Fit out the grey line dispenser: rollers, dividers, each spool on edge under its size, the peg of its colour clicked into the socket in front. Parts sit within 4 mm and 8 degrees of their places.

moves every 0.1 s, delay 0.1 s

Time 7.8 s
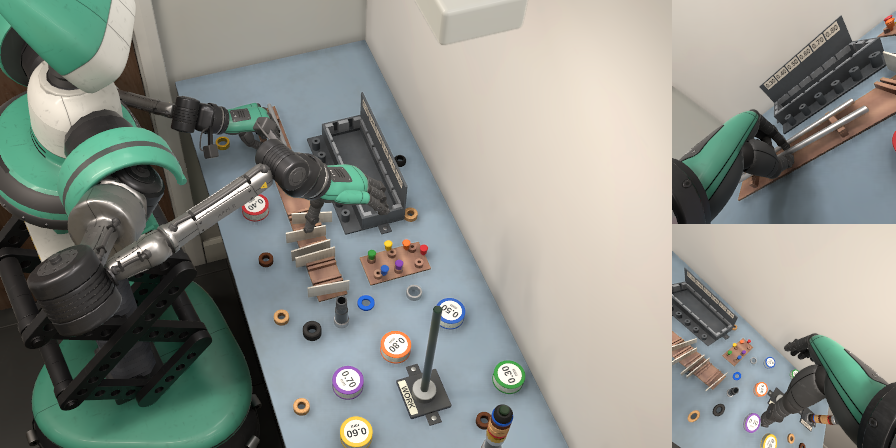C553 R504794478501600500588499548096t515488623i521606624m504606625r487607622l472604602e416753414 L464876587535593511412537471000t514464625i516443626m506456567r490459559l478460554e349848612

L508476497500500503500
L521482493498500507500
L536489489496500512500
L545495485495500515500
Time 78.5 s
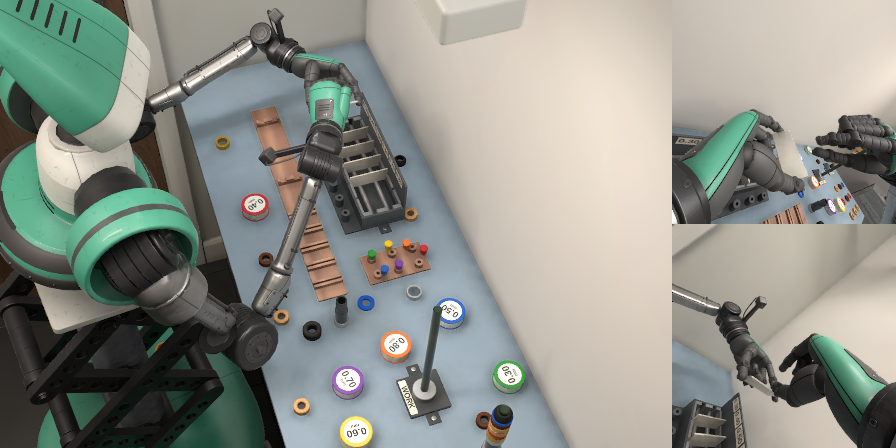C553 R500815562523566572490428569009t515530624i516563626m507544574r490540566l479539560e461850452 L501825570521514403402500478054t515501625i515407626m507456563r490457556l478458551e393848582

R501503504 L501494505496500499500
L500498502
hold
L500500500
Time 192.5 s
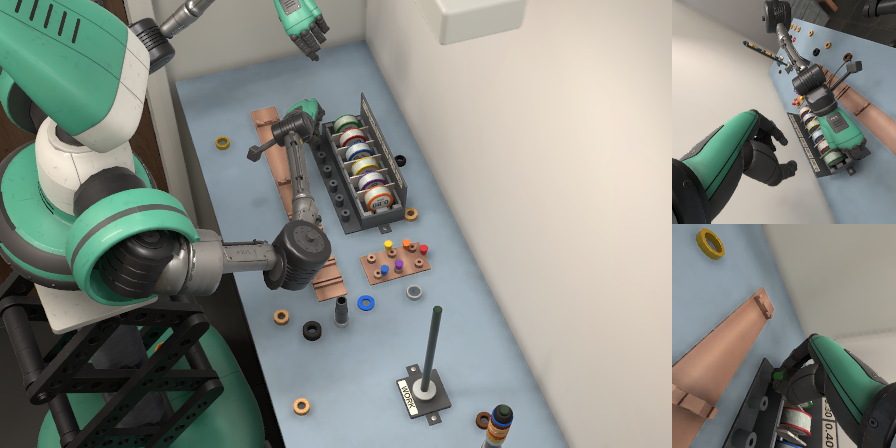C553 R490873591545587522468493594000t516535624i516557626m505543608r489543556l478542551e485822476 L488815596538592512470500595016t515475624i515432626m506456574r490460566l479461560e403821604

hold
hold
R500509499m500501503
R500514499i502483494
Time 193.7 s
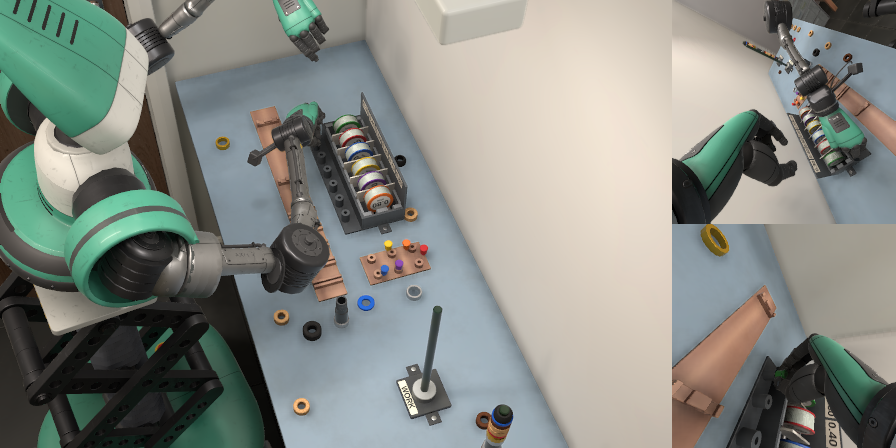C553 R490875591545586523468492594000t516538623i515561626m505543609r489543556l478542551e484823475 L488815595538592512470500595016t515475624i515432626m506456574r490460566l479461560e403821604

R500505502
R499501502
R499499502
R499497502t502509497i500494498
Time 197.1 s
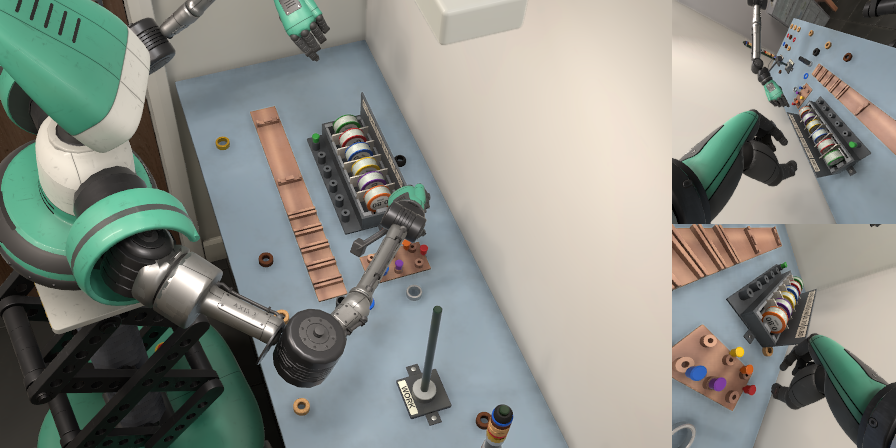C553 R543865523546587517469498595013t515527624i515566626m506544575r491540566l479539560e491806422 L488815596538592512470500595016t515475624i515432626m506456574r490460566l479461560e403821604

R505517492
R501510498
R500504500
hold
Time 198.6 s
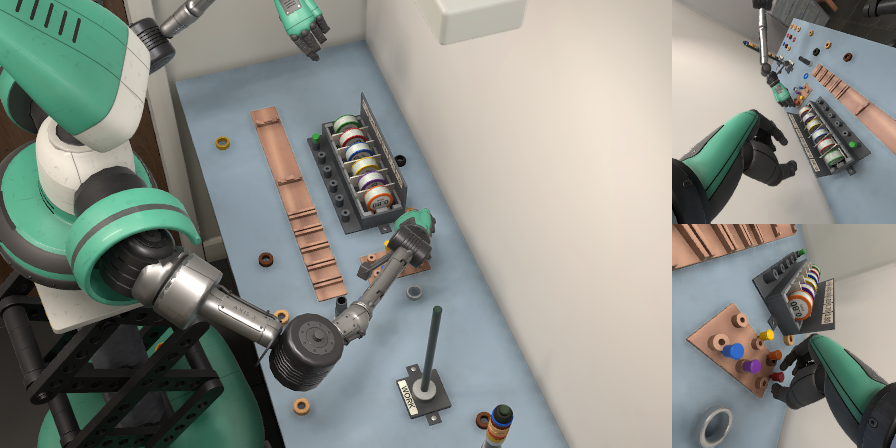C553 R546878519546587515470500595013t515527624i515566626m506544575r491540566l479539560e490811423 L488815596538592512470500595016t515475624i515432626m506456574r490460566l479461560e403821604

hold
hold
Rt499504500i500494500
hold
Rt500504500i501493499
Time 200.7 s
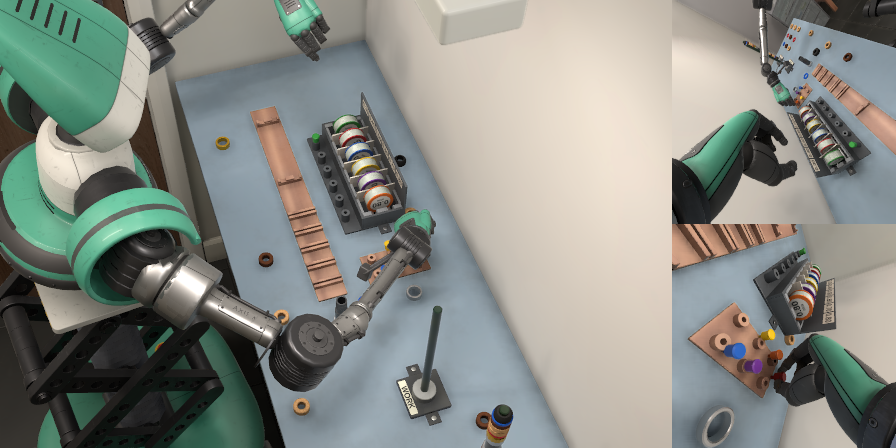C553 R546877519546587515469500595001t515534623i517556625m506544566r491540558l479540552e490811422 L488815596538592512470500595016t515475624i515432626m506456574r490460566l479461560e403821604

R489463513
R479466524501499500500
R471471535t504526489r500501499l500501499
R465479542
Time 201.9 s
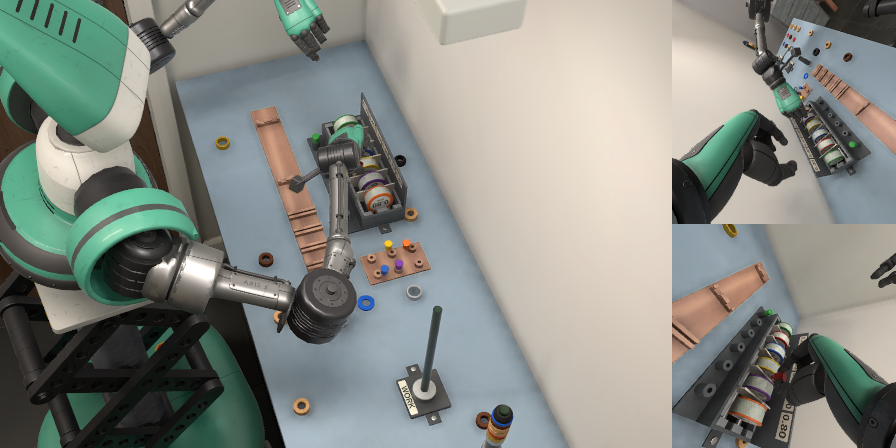C553 R509858562545587519468496595001t515534623i517556625m506545563r490542556l478542551e495812449 L488815596538592512470500595016t515475624i515432626m506456574r490460566l479461560e403821605

R464515542
R469521536502500500500
R475523529e489514528
R485522518
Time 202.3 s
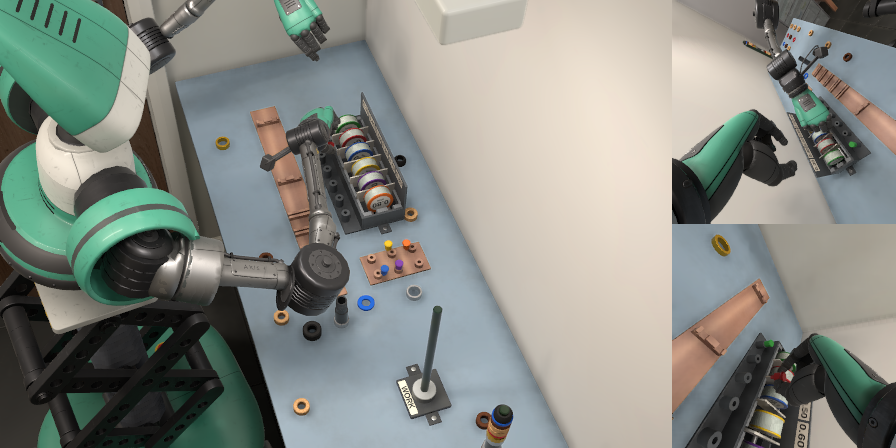C553 R497863577545587520468495595001t515534623i517556625m506545563r490542556l478542551e492817461 L488815596538592512470500595016t515475624i515432626m506456574r490460566l479461560e403821605

R493517509
R498511502
R499505500
hold
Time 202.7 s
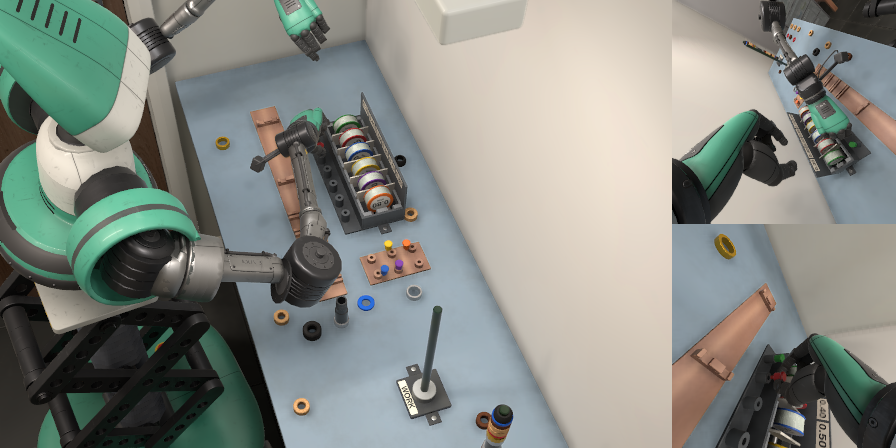C553 R492871582545587521468494595001t515534623i517556625m506545563r490542556l478542551e489821466 L488815596538592512470500595016t515475624i515432626m506456574r490460566l479461560e403821605

Rt505526489r500501500
hold
hold
R502499500
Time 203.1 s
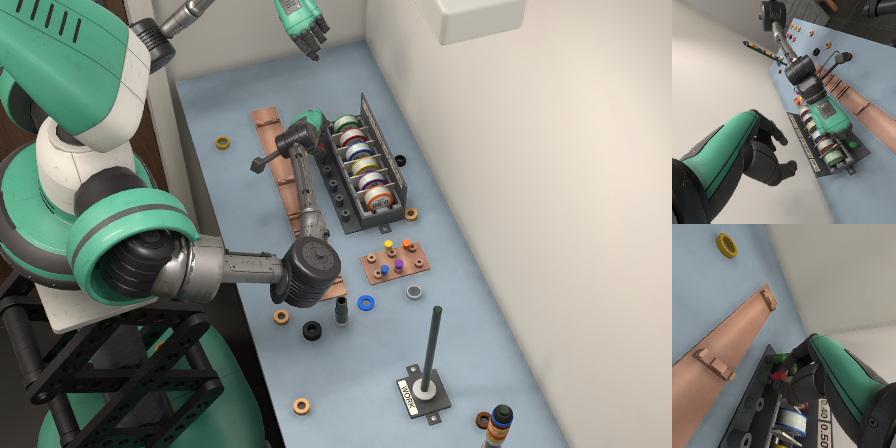C553 R493871582545587521468494594002t516534624i517556625m506545563r490543556l478542551e489821466 L488815596538592512470500595016t515475624i515432626m506456574r490460566l479461560e403822605

R503499500
R503500500
R501501500
R500503500
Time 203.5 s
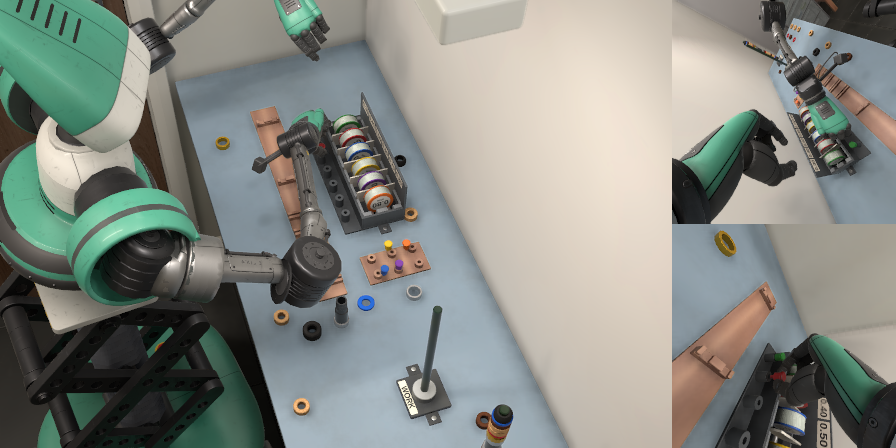C553 R494871582545587521468494594002t516534624i517556625m506545563r490543556l478542551e489820466 L488815596538592512470500595016t515475624i515432626m506456574r490460566l479461560e403822605

R499505500
R499506499
R499507498
R500507498
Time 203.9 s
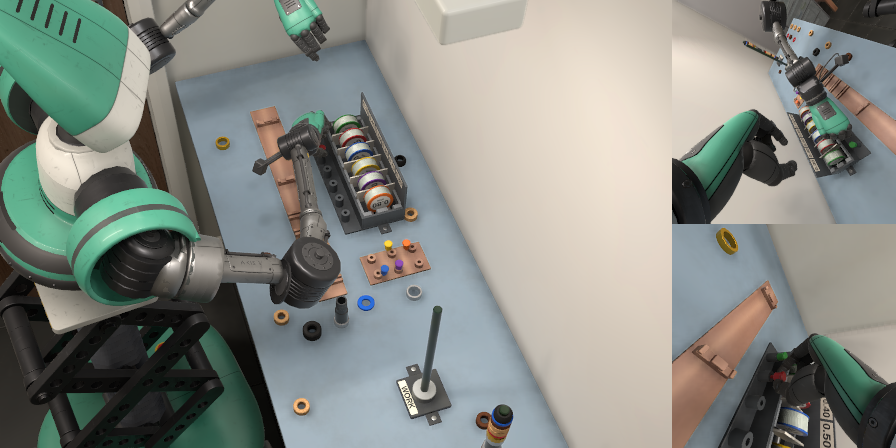C553 R493873582545587521468494594001t515534623i517556625m506545563r490543556l478542551e488821466 L488815596538592512470500595016t515475624i515432626m506456574r490460566l479461560e403821605

hold
hold
hold
Rt505525490m499499505
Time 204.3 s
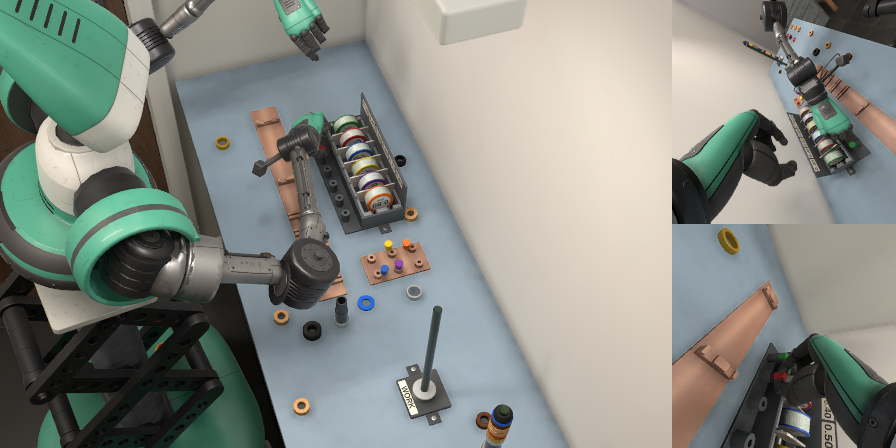C553 R493873582545586522468493594001t515535623i517557625m506545563r490543556l478542551e488821466 L488815596538592512470500595016t515475624i515432626m506456574r490460566l479461560e403822605

Rm500500506
hold
Rm500501506
Rm499501506
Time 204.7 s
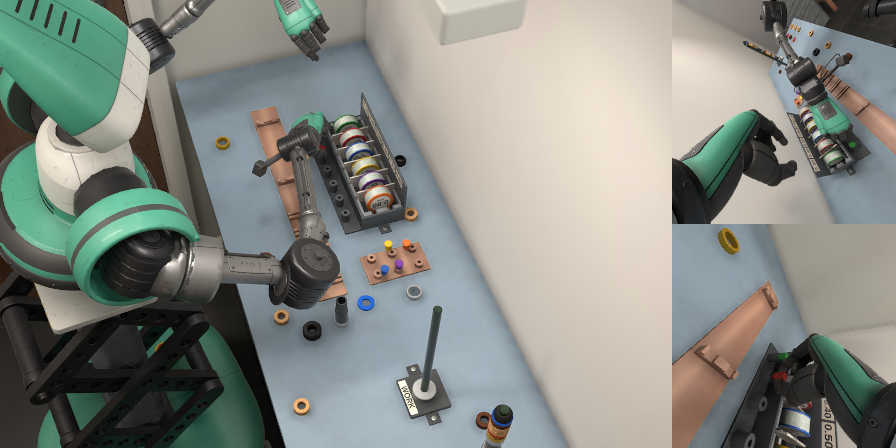C553 R493873582545586522468493594001t515535623i517557625m506545568r490543556l478542551e488821466 L488815596538592512470500595016t515475624i515432626m506456574r490460566l479461560e403822605

Rm499501506
Rm499501506
Rm500502506
Rm500502506
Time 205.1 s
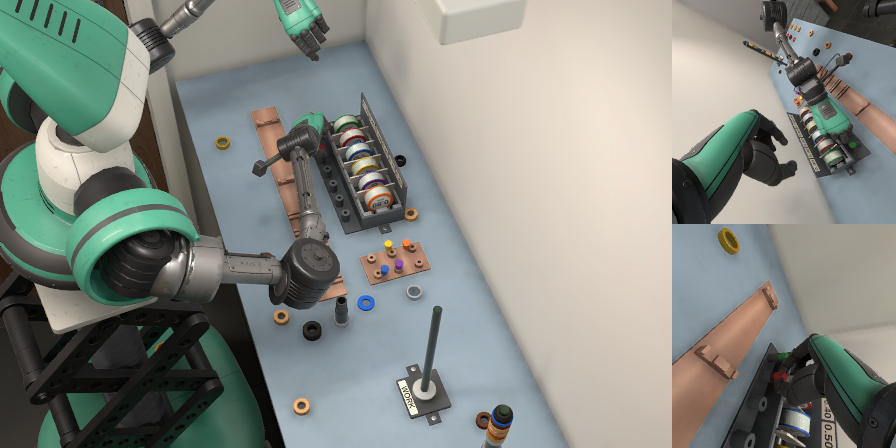C553 R493873582545586522468493594002t515535623i517557625m505546576r490543556l478542551e488821466 L488815596538592512470500595016t515475624i515432626m506456574r490460566l479461560e403822605

Rm500503506
Rm500503506
Rm500503506
Rm500504506
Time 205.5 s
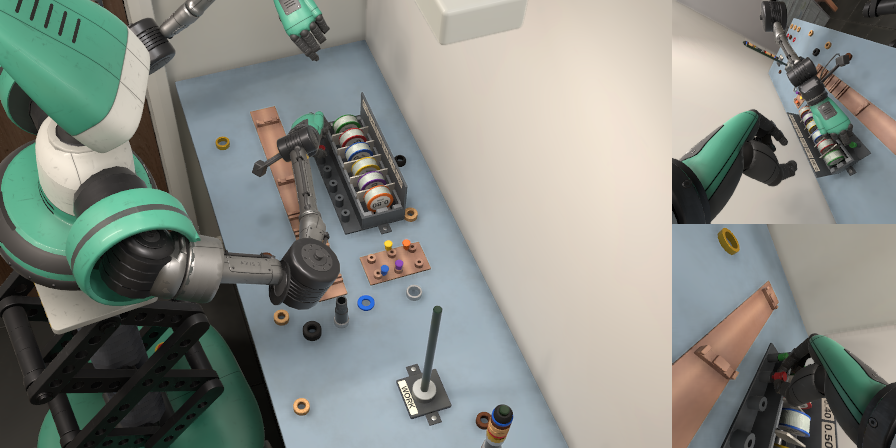C553 R493873582545586522468493594003t515535623i517557625m505549584r490543556l478542551e488821466 L488815596538592512470500595016t515475624i515432626m506456574r490460566l479461560e403822605

Rm500495500
Rm500501504
Rm500505506
Rm499504506
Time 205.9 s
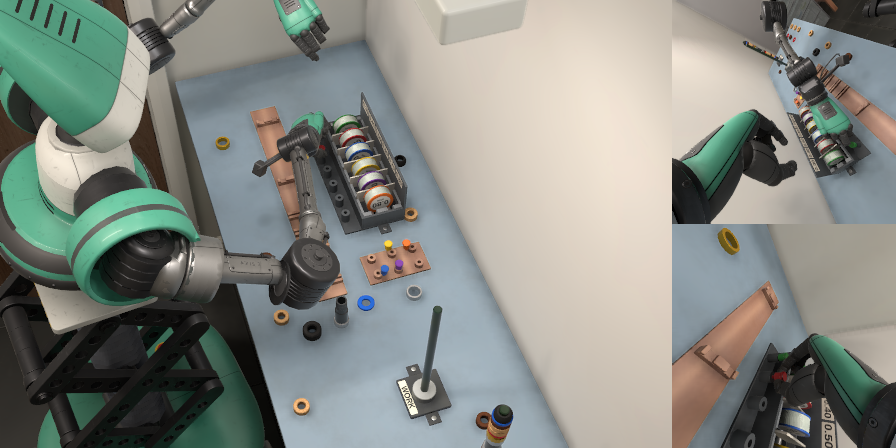C553 R493873582545586522468493594003t515535623i517557625m506548587r490543556l478542551e488821466 L488815596538592512470500595016t515475624i515432626m506456574r490460566l479461560e403822605

Rm500505506
Rm500504505
Rm501504505
Rm500503505
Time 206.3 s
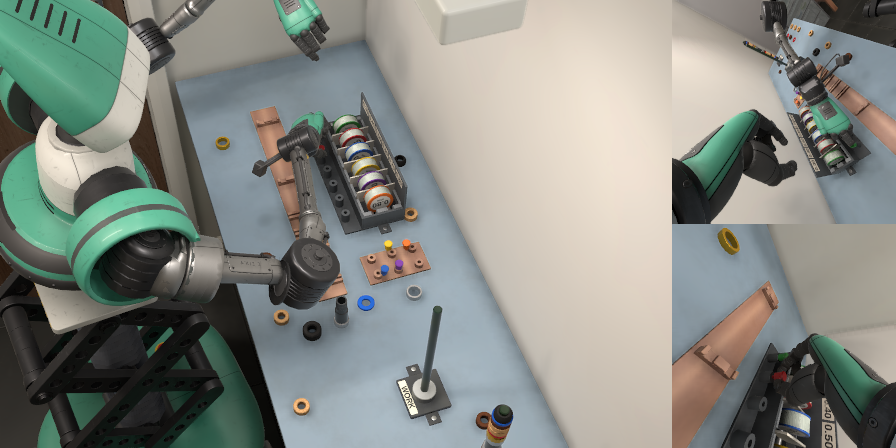C553 R493873582545586522468493594006t515535623i517557625m505554594r490543556l478542551e488821466 L488815596538592512470500595016t515475624i515432626m506456574r490460566l479461560e403822605

hold
hold
Rm500495501
hold
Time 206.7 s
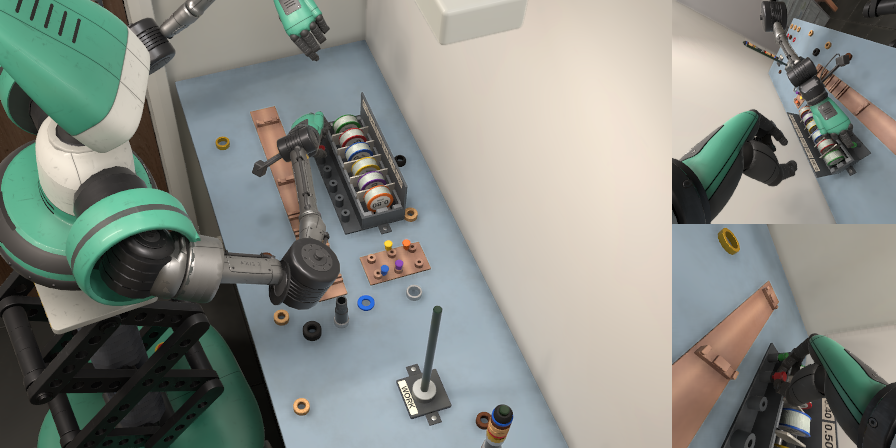C553 R493873582545586522468493594007t515535623i517557625m505557599r490543556l478542551e488821466 L488815596538592512470500595016t515475624i515432626m506456574r490460566l479461560e403822605

Rm500495501
Rm500495501
hold
Rm500496501
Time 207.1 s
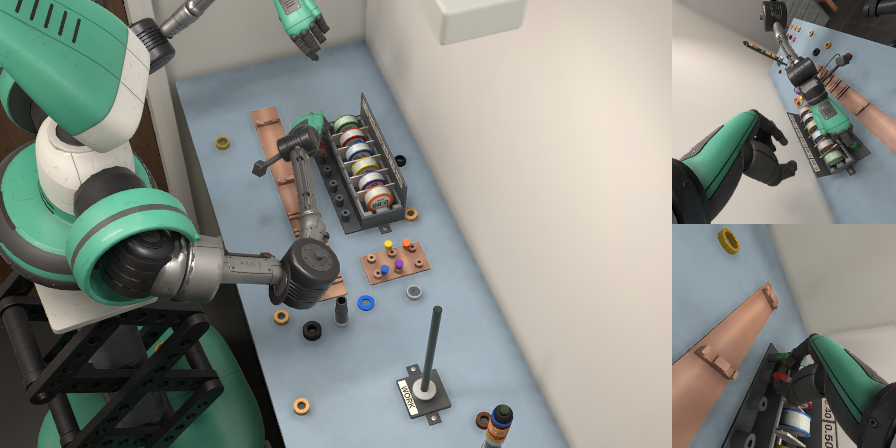C553 R493873582545586522468493594006t515534624i517556625m506553603r490543556l478542551e488821466 L488815596538592512470500595016t515475624i515432626m506456574r490460566l479461560e403822605

Rm499497502
hold
hold
Rm500495501
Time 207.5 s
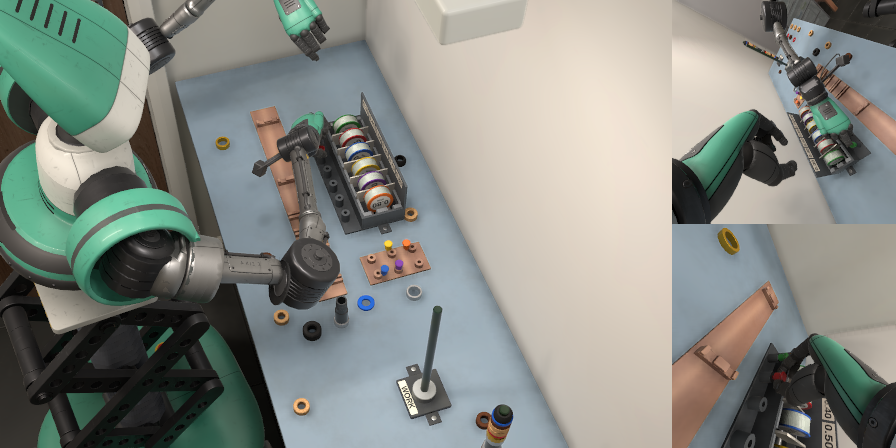C553 R493873582545586522468493594005t515534624i517556625m505552605r490543556l478542551e488822466 L488815596538592512470500595016t515475624i515432626m506456574r490460566l479461560e403822605

hold
Rm500497502
Rm500500503
Rm500501503
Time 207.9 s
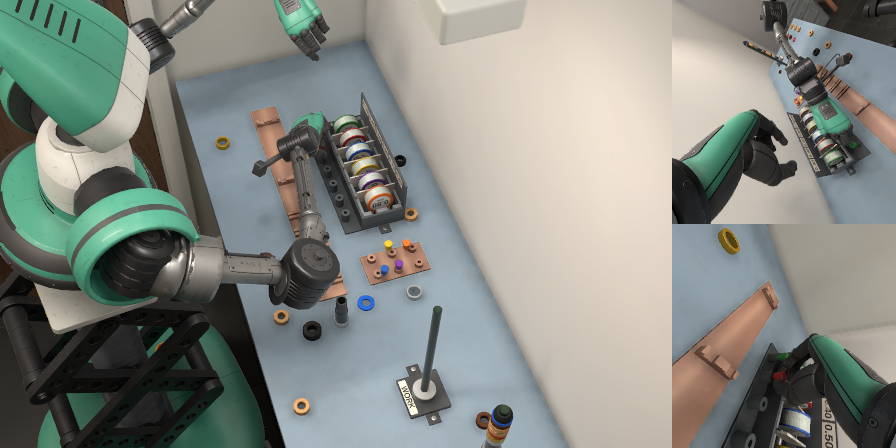C553 R493873582545586522468493594003t515534624i517556625m505547607r490543556l478542551e488822466 L488815596538592512470500595016t515475624i515432626m506456574r490460566l479461560e403822605

Rm500501503
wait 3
R501509498
R501513497
R501517496m500501503
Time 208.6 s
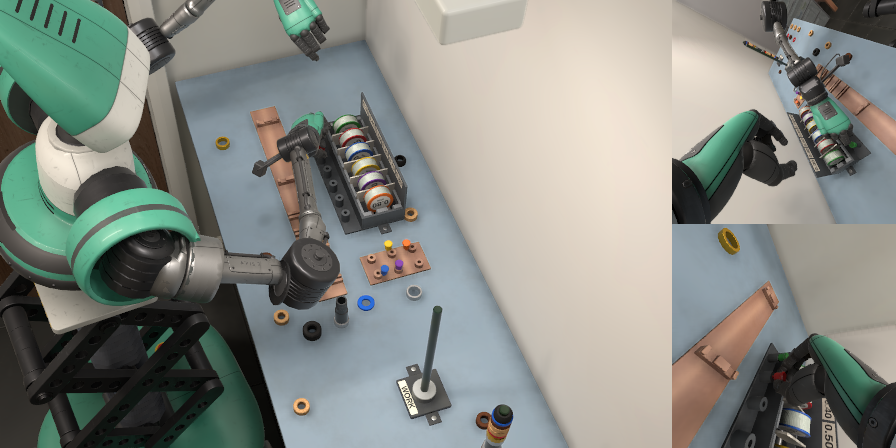C553 R493873582545586522468493594003t515534624i517556625m505548611r490543556l478542551e488822466 L488815596538592512470500595016t515475624i515432626m506456574r490460566l479461560e403821605

R501520496499500501500
R501517496
hold
Rm500502504
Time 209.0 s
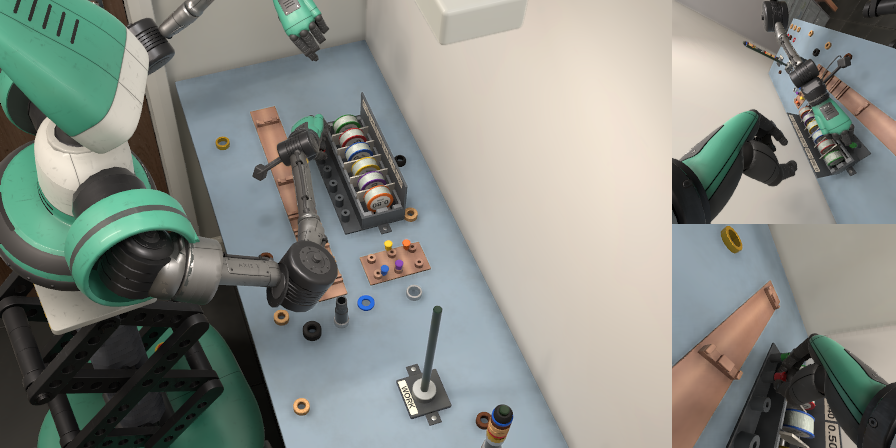C553 R493875582545586524467491594003t514534624i517556625m505548610r490543556l478542551e488823465 L488815595538592512470500595016t515475624i515432626m506456574r490460566l479461560e403821604

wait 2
R501513497t503516495i502484494m500501501
R501510498
R501506499
R501501499i503483493
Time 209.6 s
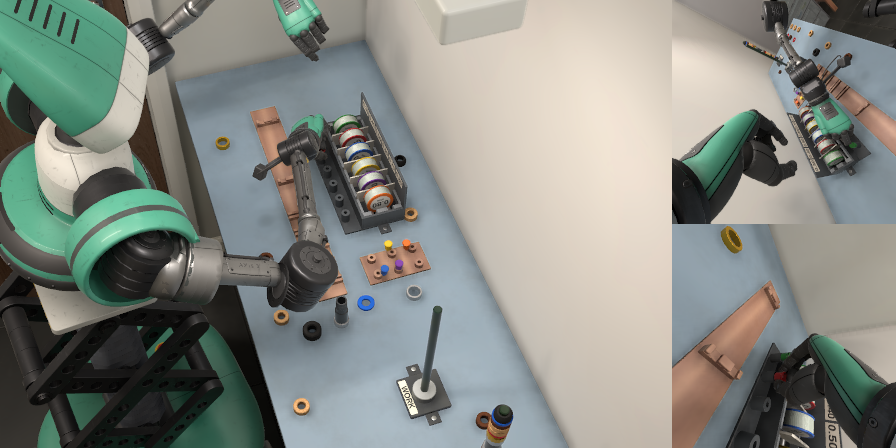C553 R493875582545586523467492594003t514534624i516557625m505548610r490543556l478542551e488823466 L488815596538592512470500595016t515475624i515432626m506456574r490460566l479461560e403822605

R501499500
R501497500t502510497i502489496m500501501
hold
hold
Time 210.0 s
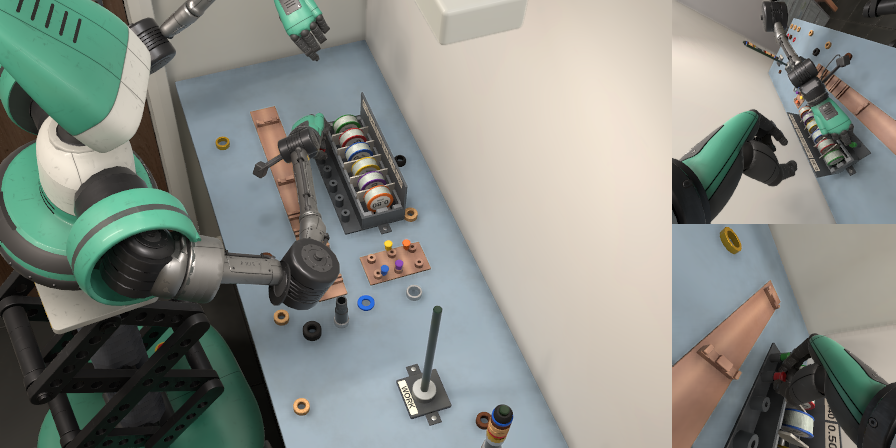C553 R493874582545587522468493594004t515534624i516557625m505549611r490543556l478542551e488822466 L488815596538592512470500595016t515475624i515432626m506456574r490460566l479461560e403822605

hold
Rt500508498i501491497
R500500500t500503499i500497499
Rt500499500i500501500
R500499499t500499500
Rt500498500i500502500
R500497500t500498500i500502500
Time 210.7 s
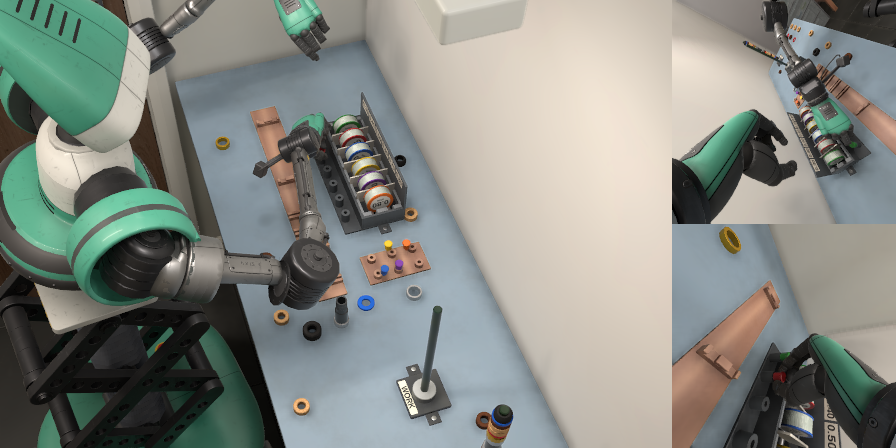C553 R493874582545587522468493594007t515532624i516559626m505549612r490543556l478542551e488822466 L488815596538592512470500595016t515475624i515432626m506456574r490460566l479461560e403821605

R500490500t500495500i499506500m500495489r500499502l500499502
R501482498t500497500i499507500m501495479r500497504l500499503
R505480487m501494472r500498506l501498506
R510483475499500500500i499503500m501497482r500499504l500499504
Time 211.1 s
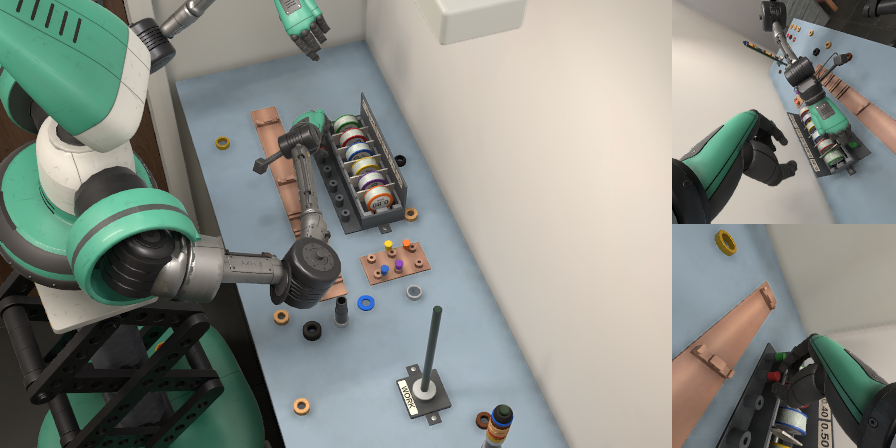C553 R494871582545587522468493594011t515528624i516563625m505546601r490541558l478541552e489820465 L488815596538592512470500595016t515475624i515432626m506456574r490460566l479461560e403821605

R515490461m500500487l500500503
R519496453499500500500m500499494r500500502l500500502e509488456
R521500449499500500500m500499495
R521501449498500500500m500499498r500500502
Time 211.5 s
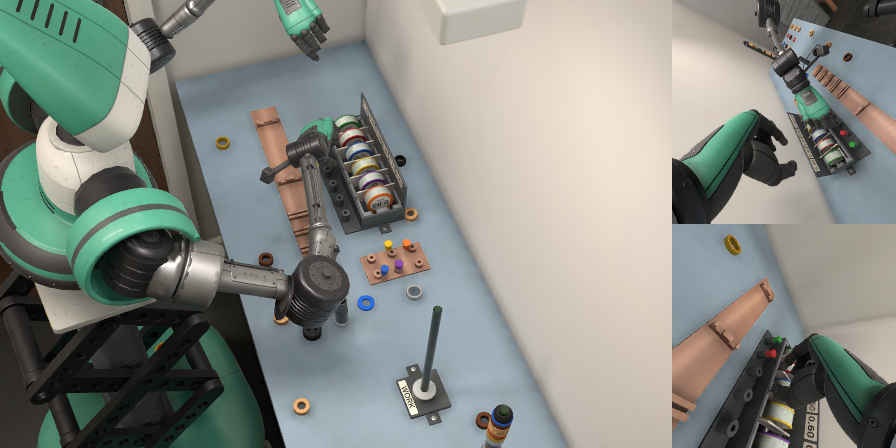C553 R499866568545587521468494594012t515528624i515566625m506544580r490540562l478540557e493817452 L488815596538592512470500595016t515475624i515432626m506456574r490460566l479461560e403821605

R521501449498501500500m500499498r500500502l500500501
R521501450m500500498r500500502
R521501450r500500502
R521501449498500500500m500500498l501499501
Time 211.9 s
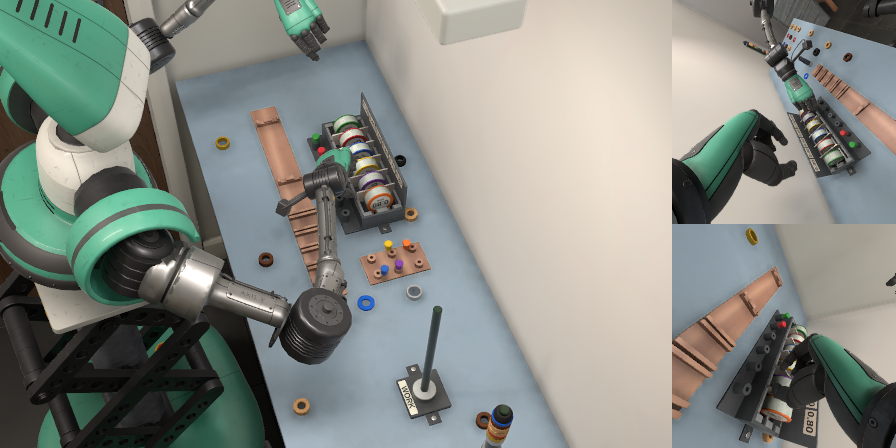C553 R508866548546587519468496595011t515528624i515566625m506542577r490540565l478540558e493812433 L488815596538592512470500595016t515475624i515432626m506456574r490460566l479461560e403821604

R521500449
R522500450m500500499
R521500450499501500500m500501499
R521501451498501500500
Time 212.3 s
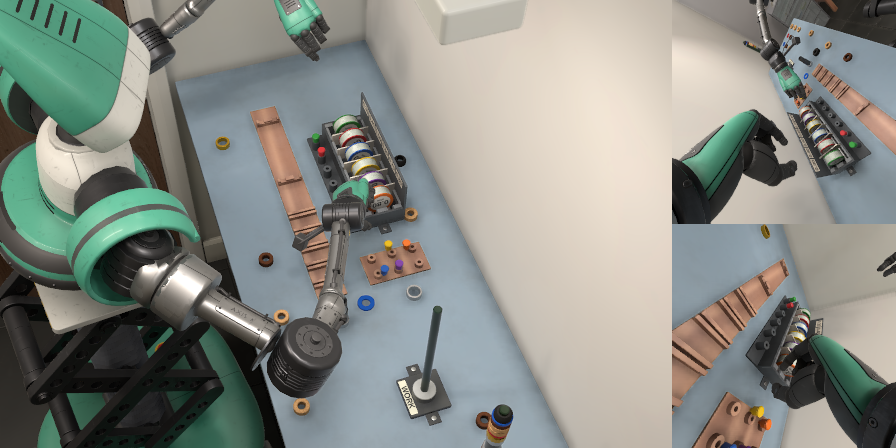C553 R518866525546587518468497595011t515528624i515566625m506543575r490540566l479539559e487804412 L488815596538592512470500595016t515475624i515432626m506456574r490460566l479461560e403821604

R518503456
R515506464499500500500e489488481
R509510477
R505511489
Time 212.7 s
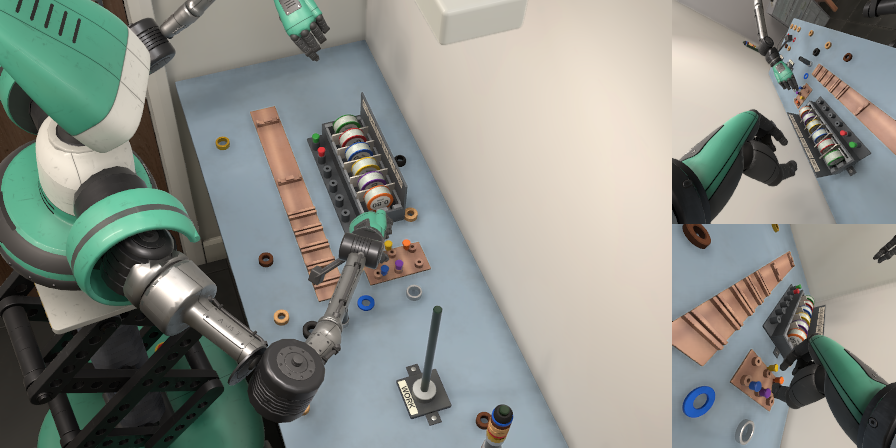C553 R524867509546587516469499595012t515528624i515566625m506544575r490540566l479539559e483800405 L488815596538592512470500595016t515475624i515432626m506456574r490460566l479461560e403821604

R502509497
hold
R500501500
hold
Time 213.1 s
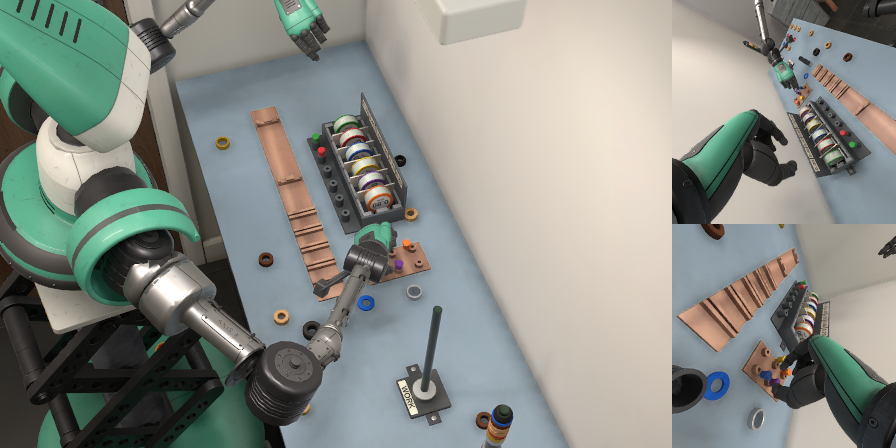C553 R526871506546587516469499595012t515528624i515566625m506544575r490540566l479539559e482800404 L488815596538592512470500595016t515475624i515432626m506456574r490460566l479461560e403822605

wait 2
R499505501499500500500
R499509502
R499513502
R500514500
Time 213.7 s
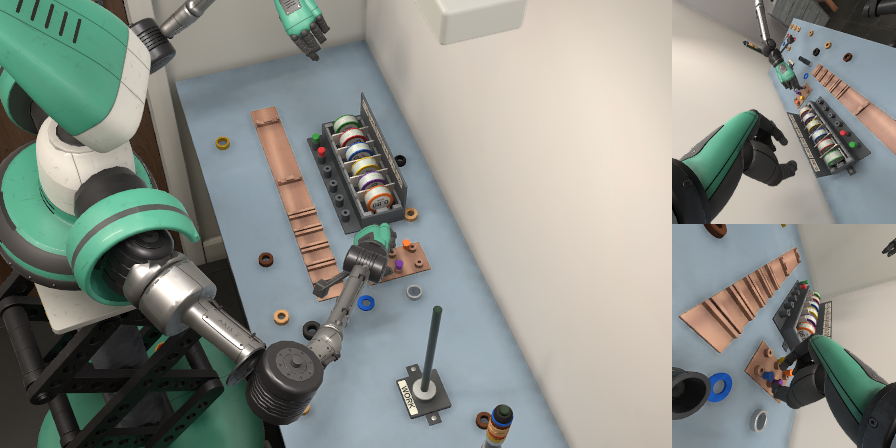C553 R526873507546587515469500595012t515528624i515566625m506544575r490540566l479539559e483801405 L488815596538592512470500595016t515475624i515432626m506456574r490460566l479461560e403822605

R500513500
R500510500
hold
hold
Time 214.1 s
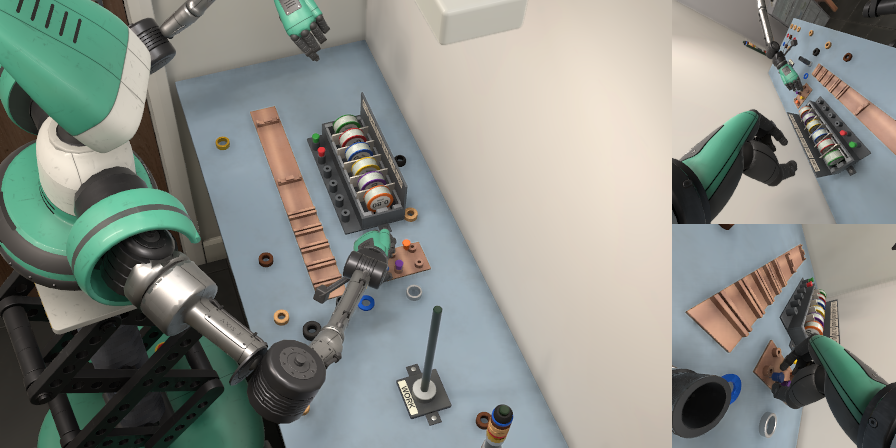C553 R526878507546587515469500595012t515528624i515566625m506544575r490540566l479539559e483803406 L488815596538592512470500595016t515475624i515432626m506456574r490460566l479461560e403822605

hold
Rt500502500i500497500
R501499500t500504500i500495500
Rt500504500i500495500
Rt500504500i501494500
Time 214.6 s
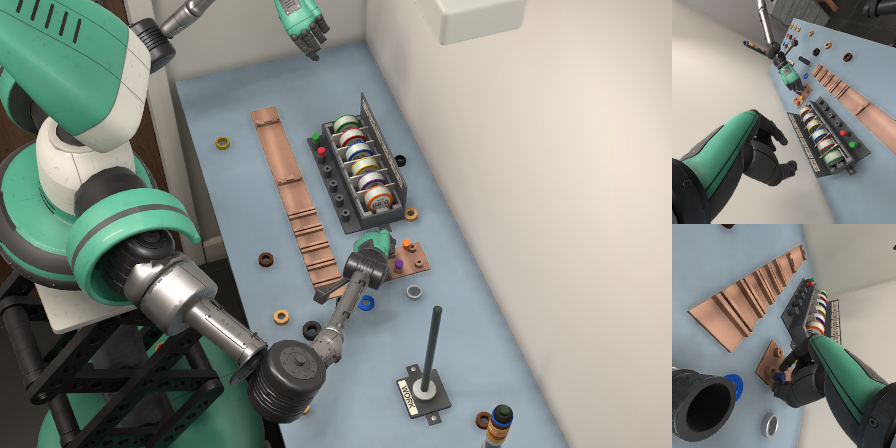C553 R526878507546587515469500595007t515531624i515562626m506544575r490540566l479539559e483803406 L488815596538592512470500595016t515475624i515432626m506456574r490460566l479461560e403822605

R500500500t500504500i501495500
Rt500504500i501494500
Rt499500500i500498499
Rt501510497i502488496m500500498r500500499l500500499
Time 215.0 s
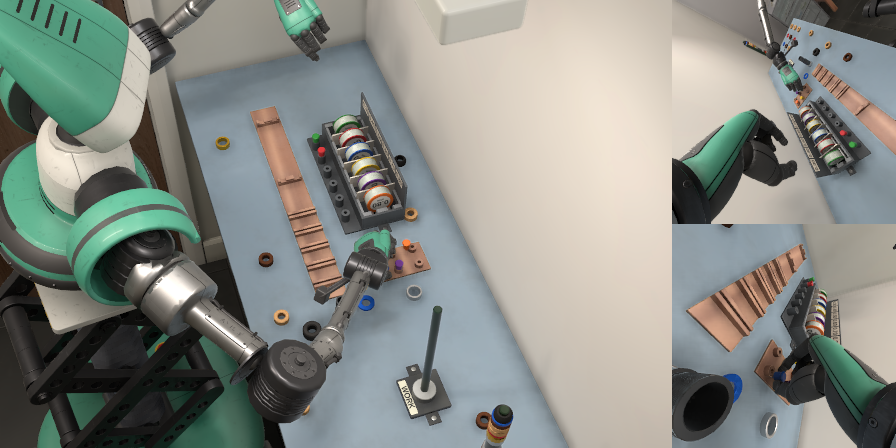C553 R526878507546587515469500595003t515533625i516558626m506544575r490540566l479539559e483803406 L488815596538592512470500595016t515475624i515432626m506456574r490460566l479461560e403822605

Rt502521492i503479491m500500497r500500497l500500497
Rt504528488i505474487
Rm500500497r500500497
Rt504527488i505474487m500500497r500500497l501501498
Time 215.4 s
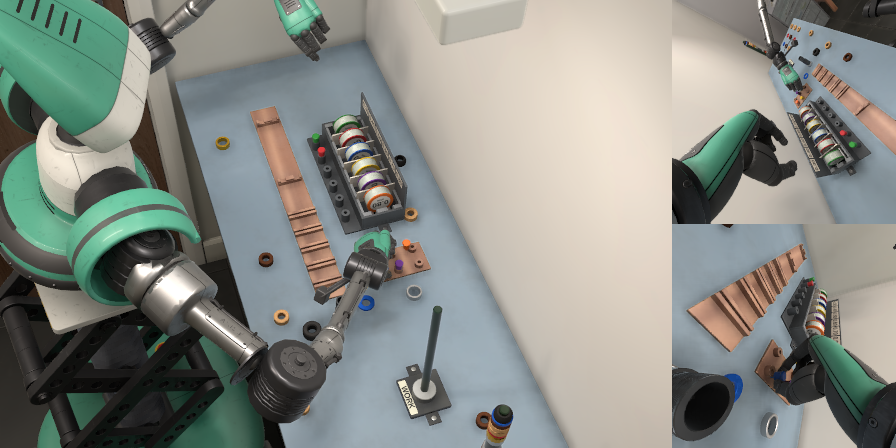C553 R526878507546587515469500595000t515535624i516556625m506544572r490540563l479539557e483803406 L488815596538592512470500595016t515475624i515432626m506456574r490460566l479461560e403822605

Rm500500497l501501498
Rm500500497r500500497l501501498
Rm500500497r500500497l500500498
hold
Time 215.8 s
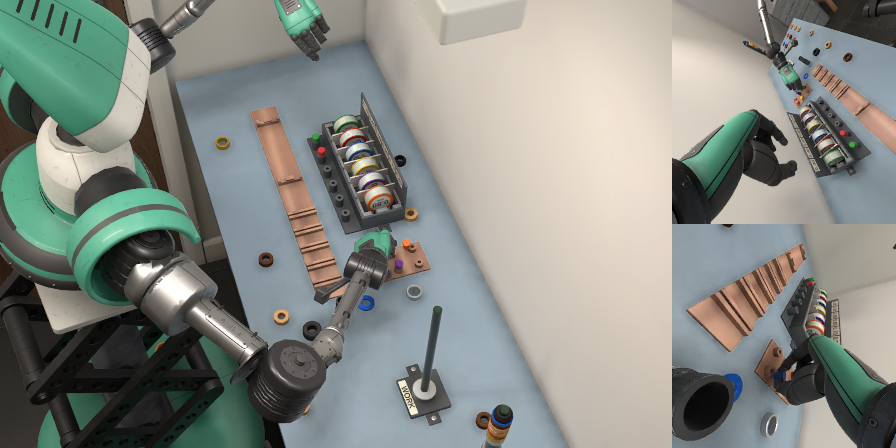C553 R526878507546587515469500595000t515535624i517556625m506544569r491540560l479540554e483803406 L488815596538592512470500595016t515475624i515432626m506456574r490460566l479461560e403822605

Rt504526489m500500497r500501497l500500498
R500495500
R500485500
R498476504m500500497r499501499l500501499
R494473511
